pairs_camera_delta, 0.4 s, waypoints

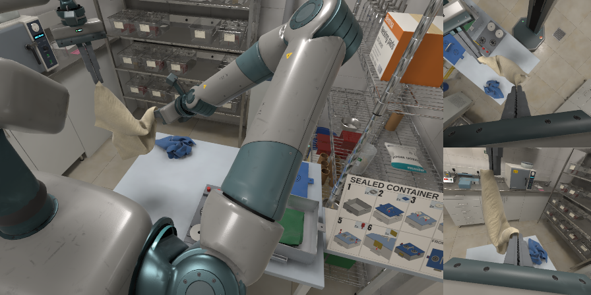R -221 -119 864, -66 2 75, 63 -54 56, 2. L -396 -218 797, 5 76 65, -83 39 -39, 2. Base. Camera 912, 2 -74 -68

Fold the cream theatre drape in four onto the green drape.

R: position x=-5 y=-11 z=-17 rotation rx=-6.6 ry=+4.3 rz=-15.3 grip=+1 | L: position x=+9 y=+44 z=+41 rotation rx=-3.7 ry=+1.0 rz=-9.6 grip=+1 | base forward=+0 left=+0 turn_left=+0.0
